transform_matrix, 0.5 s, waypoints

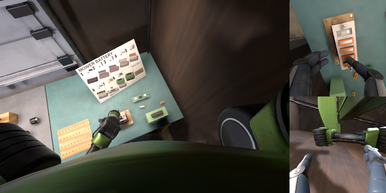R -3 -227 1275, -13 -2 99, -99 3 -13, 126, tips 0 -75 146, 12 74 147, -12 74 147. L 262 138 970, 3 -1 -100, 100 -4 3, 43, tips 0 29 144, 12 -31 147, -12 -30 147. Base. Head -7 68. Camera 83 -7 1794, 37 -4 -93, -12 -99 0
right matrix: 0.022 -0.991 -0.133 -0.003 1.000 0.025 -0.019 -0.227 0.022 -0.132 0.991 1.275; gripper: 0.126; thumb: 0.000 -0.075 0.146; index: 0.012 0.074 0.147; middle: -0.012 0.074 0.147
left matrix: 0.040 0.999 0.035 0.262 0.999 -0.039 -0.006 0.138 -0.005 0.035 -0.999 0.970; gripper: 0.043; thumb: 0.000 0.029 0.144; index: 0.012 -0.031 0.147; middle: -0.012 -0.030 0.147
base: 0.000 0.000 0.000
head: -0.120 1.191

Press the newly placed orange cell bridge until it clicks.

right matrix: 0.023 -0.991 -0.132 -0.002 1.000 0.025 -0.019 -0.227 0.022 -0.131 0.991 1.275
left matrix: 0.042 0.999 0.000 0.258 0.999 -0.042 -0.003 0.138 -0.003 0.000 -1.000 0.969; gripper: 0.049; thumb: 0.000 0.037 0.148; index: 0.012 -0.030 0.147
head: -0.121 1.189
